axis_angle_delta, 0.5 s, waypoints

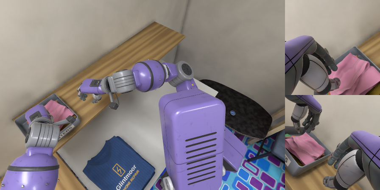R 547 8 1287, 31 16 -94, 84 43 35, 24, tips 15 27 124, 21 66 125, 4 67 125, -12 67 122. L 617 167 1262, 32 -2 -95, -94 8 -33, 15, tips 15 -34 123, 21 -64 125, 4 -64 125, -13 -66 122. Base. Camera 157 121 1826, 36 -42 -83, -76 -65 0

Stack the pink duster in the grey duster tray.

right position: -1.8 -6.0 0.2; rotation: 0.03 0.02 1.00 9.5; gripper: 2.4; thumb: 0.0 0.0 0.0; index: 0.0 0.0 0.0; middle: 0.0 0.0 0.0; ring: 0.0 0.0 0.0
left position: 3.1 -6.3 -4.9; rotation: -0.01 -0.79 0.61 13.4; gripper: 2.2; thumb: 0.0 0.6 0.1; index: 0.0 -0.2 0.0; middle: 0.0 -0.1 0.0; ring: 0.0 -0.1 0.0
base: 0.0 0.0 0.0
